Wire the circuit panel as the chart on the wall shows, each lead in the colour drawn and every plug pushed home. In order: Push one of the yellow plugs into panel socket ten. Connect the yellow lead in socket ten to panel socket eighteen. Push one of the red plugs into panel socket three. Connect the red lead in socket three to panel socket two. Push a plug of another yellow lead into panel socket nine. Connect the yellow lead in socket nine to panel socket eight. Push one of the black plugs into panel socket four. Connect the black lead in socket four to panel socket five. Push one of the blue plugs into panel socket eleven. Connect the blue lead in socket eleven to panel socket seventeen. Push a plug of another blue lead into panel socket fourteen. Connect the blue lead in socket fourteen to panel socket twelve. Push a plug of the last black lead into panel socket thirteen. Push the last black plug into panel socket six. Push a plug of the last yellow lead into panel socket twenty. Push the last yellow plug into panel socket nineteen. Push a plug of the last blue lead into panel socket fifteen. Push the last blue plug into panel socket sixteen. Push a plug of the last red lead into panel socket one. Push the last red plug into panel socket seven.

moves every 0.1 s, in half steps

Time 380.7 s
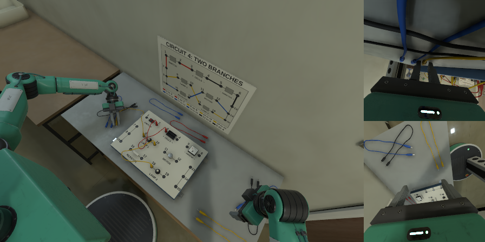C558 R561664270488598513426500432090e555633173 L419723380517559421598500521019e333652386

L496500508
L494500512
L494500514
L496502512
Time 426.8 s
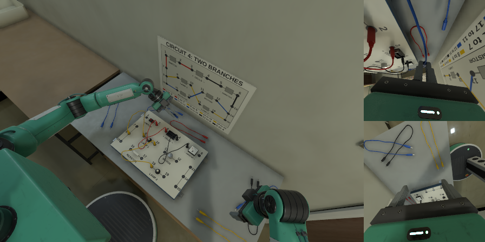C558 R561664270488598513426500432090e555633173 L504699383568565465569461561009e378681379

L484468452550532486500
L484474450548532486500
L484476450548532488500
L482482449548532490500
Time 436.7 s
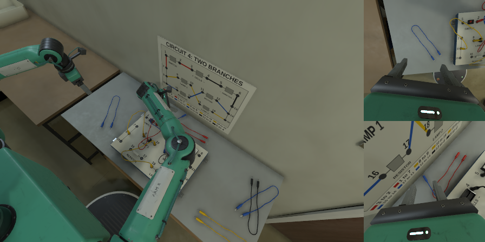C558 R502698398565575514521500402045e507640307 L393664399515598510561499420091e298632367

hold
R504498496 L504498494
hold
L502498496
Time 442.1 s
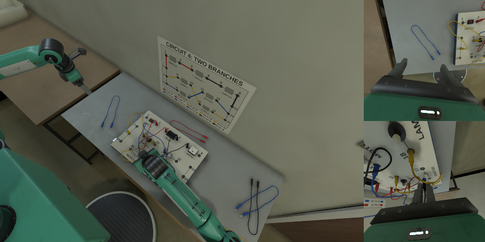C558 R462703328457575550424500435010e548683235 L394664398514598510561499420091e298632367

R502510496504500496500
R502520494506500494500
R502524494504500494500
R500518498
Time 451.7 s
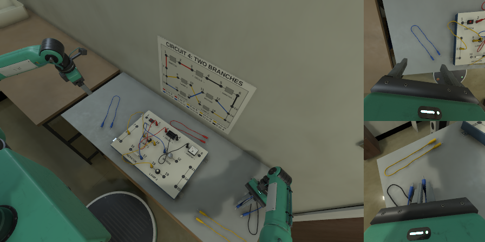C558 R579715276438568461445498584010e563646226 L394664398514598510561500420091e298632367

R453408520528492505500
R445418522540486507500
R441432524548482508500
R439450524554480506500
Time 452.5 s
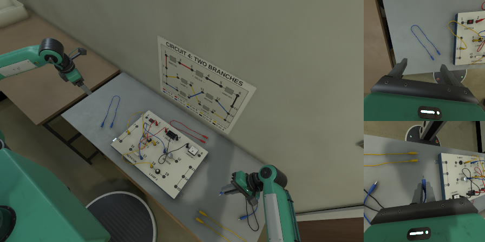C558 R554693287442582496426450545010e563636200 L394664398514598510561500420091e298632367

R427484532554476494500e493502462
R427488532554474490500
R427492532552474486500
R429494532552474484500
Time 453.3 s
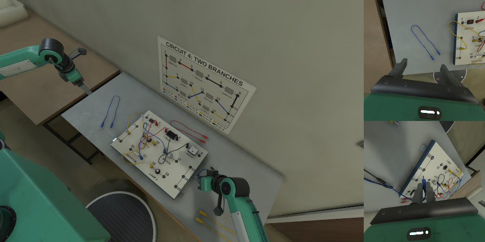C558 R526692300456581538410463476010e560638187 L394664398514598510561499420091e298632367

R447514524547476470500
R453524522545476468500e498506490
R459534519541478467500
R468542515531484475500
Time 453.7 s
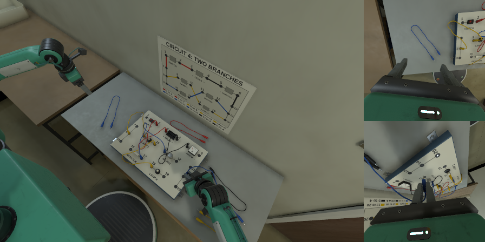C558 R517698305467576556411495455010e559640185 L394664398514598510561499420091e299633367

R480544507518492487500
R490530500
R496510498502500498500
hold
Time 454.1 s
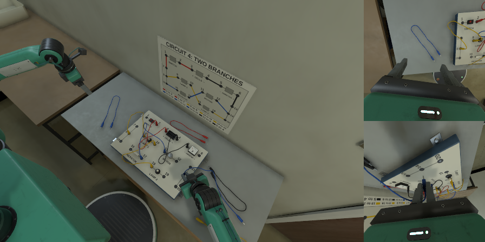C558 R515704305468574559412500453010e559643185 L394664398514598510561499420091e299633367

hold
hold
hold
R502500500
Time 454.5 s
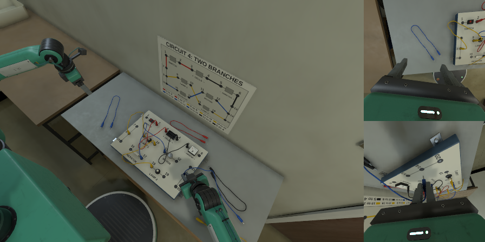C558 R515703305468574559412500453010e559643185 L394664398514598510561499420091e299633367

hold
hold
R500498498
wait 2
R500510496
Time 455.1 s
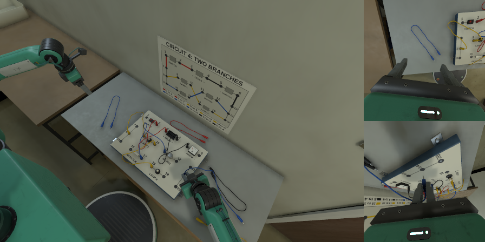C558 R515704305468574559412500453010e559643185 L394664398514598510561499420091e299633367

R500522494500500498500
R500524496
R500518500
R498512502
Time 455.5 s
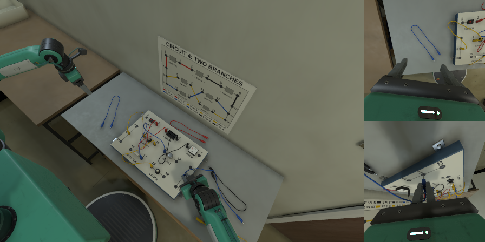C558 R515709305469574559412501453010e559644186 L394664398514598510561500420091e299633367

R496508504
R496504506
R496504506
R498504500
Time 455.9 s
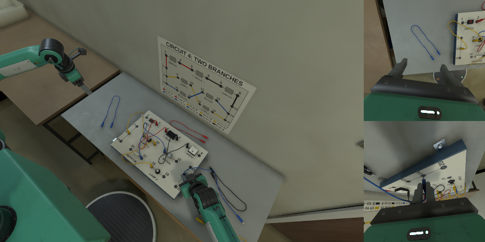C558 R515710307469574559412501453010e559646188 L394664398514598510561499420091e299633367

R500504496
R500504496
R500502496
hold
hold
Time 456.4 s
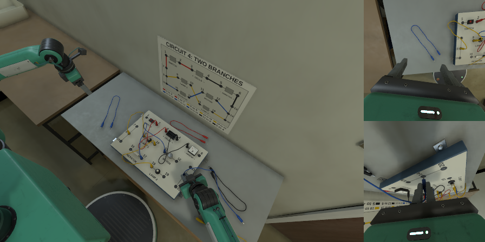C558 R515710306469574560412501453010e559646188 L394664398514598510561499420091e299633367

R500508496500500500500
R500514498502500502500
R500518498
R498518498
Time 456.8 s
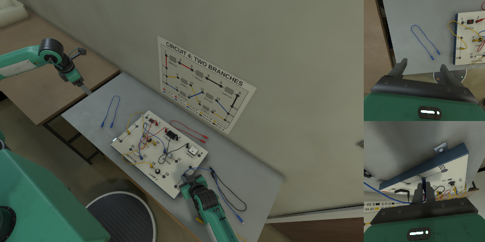C558 R515712306468572561412501453010e559646187 L394664398514598510561500420091e299633367

R498520498498500498500
R498520500496500498500
hold
R498512498496500498500
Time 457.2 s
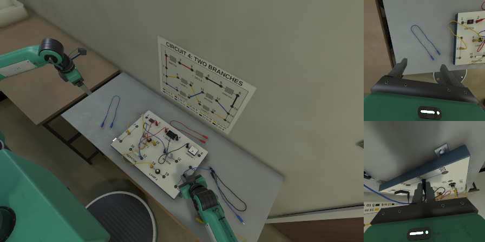C558 R515713306469573561412501453010e559647188 L394664398514598510561500420091e299633367

R500504498498500500500
R500496496
R500494496500500500500
hold
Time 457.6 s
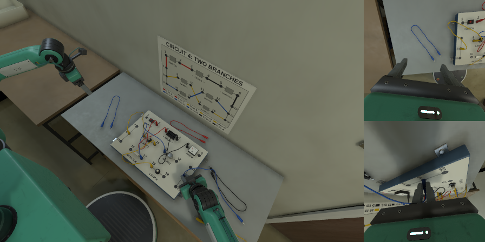C558 R515713306468573561412501453010e559647187 L394664398514598510561499420091e299633367

hold
hold
R500496496500500500512
R502496494
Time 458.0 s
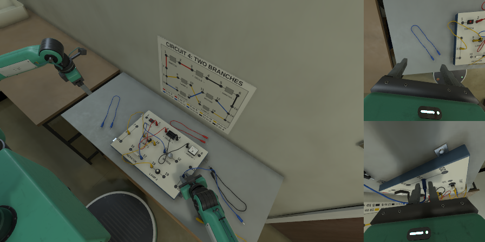C558 R515713306468573561412501453022e559647187 L394664398514598510561499420091e298633367

hold
R500500498
hold
hold
hold
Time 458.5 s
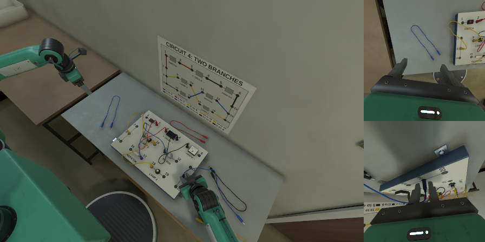C558 R515713306468573561412501453022e559647187 L394664398514598510561499420091e299633367

hold
hold
hold
R498498498
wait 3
R507478482
R515454465498500498500
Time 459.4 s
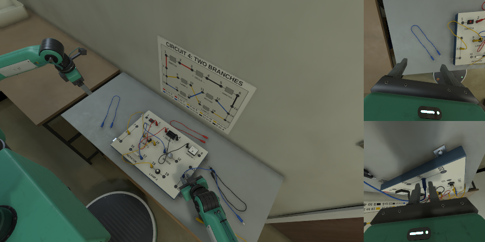C558 R516710304469573561412501453022e559646185 L394664398514598510561499420091e299633367

R521430455494500494500
R523418455486498488500
R519426467471498477500
R513440480459498467523e522476555
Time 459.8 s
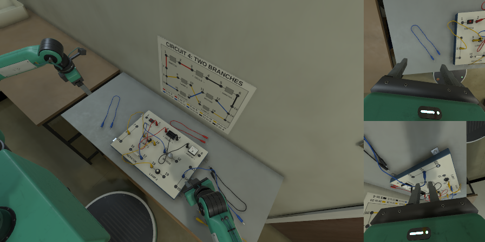C558 R520695296478584549413505452022e557639178 L394664398514598511561500420091e299633367

R520458485453498464500e531478581
R531466481451498462500
R545476470451498464500
R557480462451498464500
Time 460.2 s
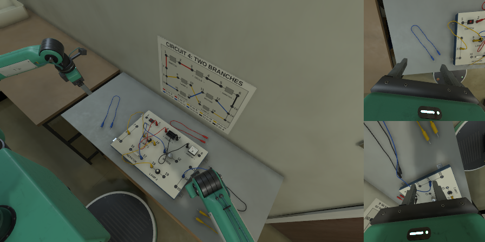C558 R528689291501599516415510448045e562634194 L394664398514598510561499420091e299632367

R569488456451498466500
R578492453451498466500
R586498447451498468500e507486534
R592500443453498470500e503488526
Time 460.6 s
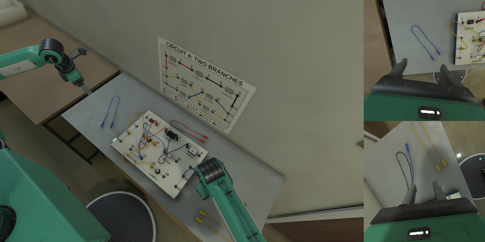C558 R544688280524595482419510443045e564631202 L394664398514598510561499420091e298632367

R596504443453498472500e501488516
R594510443455498473500e501478520
R592520445455498473500e503462524
R590528445453498474500e503460534
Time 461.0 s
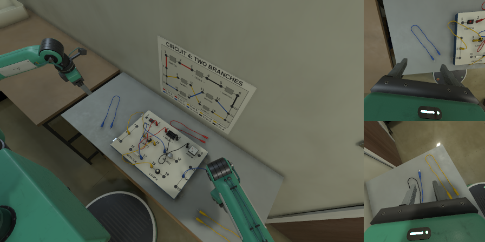C558 R564691269540579454421505439045e564627205 L394664398514598510561500420091e298632367

R586540449455498475500e503480542
R578552453459500477500e503506542
R559554464471500483500
R539550475486498490500
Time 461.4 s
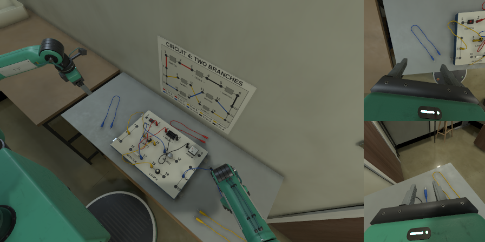C558 R578702261549560437421500439045e565626213 L394664398514598510561500420091e298632367

R520532485496498496500
hold
hold
hold
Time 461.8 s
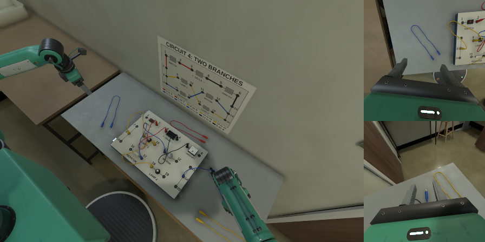C558 R580704259550559436422500438045e565628213 L394664398514598510561500420091e298632367

R498520504500500500480
R496544508
R496562510500502500500
R496568510
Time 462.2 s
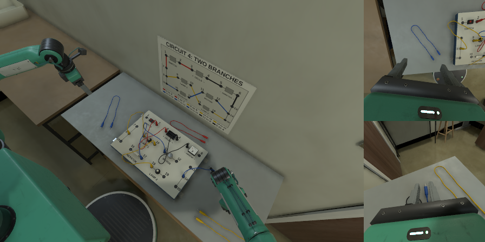C558 R579714261550558436421500439025e565632217 L394664398514598510561499420091e298632367

R496556506
R496540502
R498526500
R500518498
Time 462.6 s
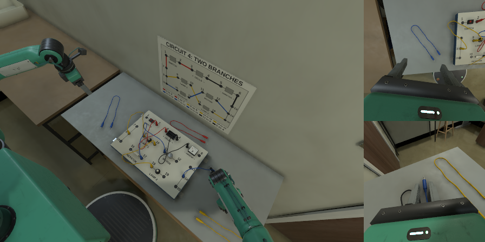C558 R579723262550558436421500439025e564637222 L394664398514598510561499420091e298632367

hold
R498506498500500500475
Re500498506
R500506498
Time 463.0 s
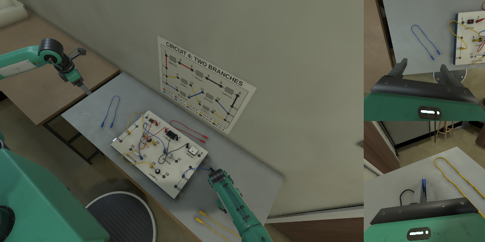C558 R578723262550558435421500439010e564637223 L393664398515598510561499420091e298632367

hold
hold
hold
R494476504
R482444515500500502500
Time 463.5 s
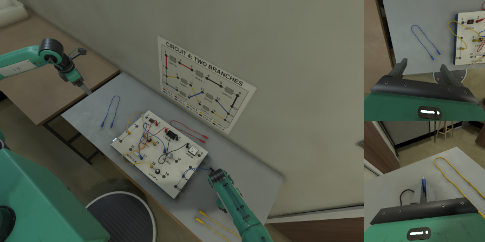C558 R578721263550558435421500439010e564636223 L394664398514598510561499420091e298633367

R467414529500500510500
R451408538501498524500e500456504 Le502500502
R442416548505496538500e498442512
R434430554508494546500e497442518
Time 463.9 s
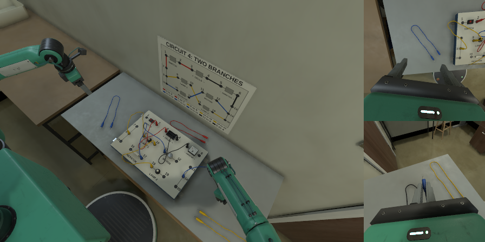C558 R569704271541566438423489437010e565627223 L394664398514598510561499420091e298632367

R430446560510492552500e495450524
R426458564512490554500e495460524
R422466567516488554500e495476526
R420474569518486551500e497494524
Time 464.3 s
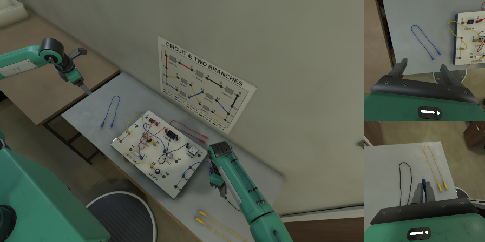C558 R554694284518582446436468430010e563618227 L394664398514598510561499420091e298632367

R416482571520486551500e497506528
R414488573524486549500e497514530
R414494575526484547500e497518530
R416496573528484545500e499524524
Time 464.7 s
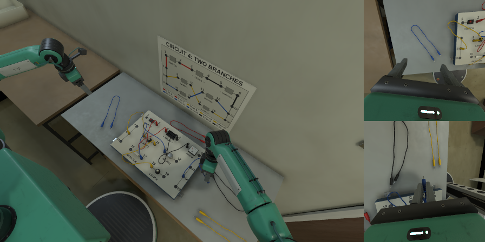C558 R536691299492592461458461418010e563620233 L394664398514598510561499420091e298632367

R416500571532482547500e501544518
R420504569534482547500
R426512562538482545500
R430518558539482543500
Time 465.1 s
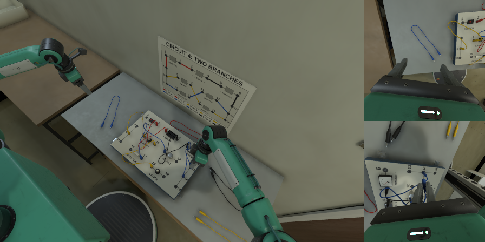C558 R520692314466592479481472406010e563629236 L394664398514598510561499420091e298632367

R434528554543484543500
R442536548543486539500e498560494
R459548535533490527500
R475552521520494513500
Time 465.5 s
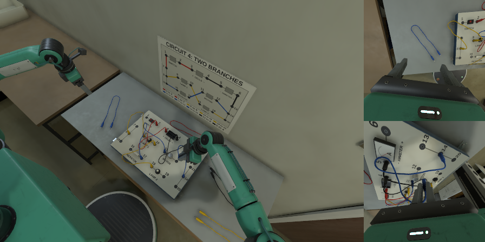C558 R508699324445583499496496400010e562641235 L394664398514598510561499420091e298632367

R488536508508498506500
hold
hold
hold
hold
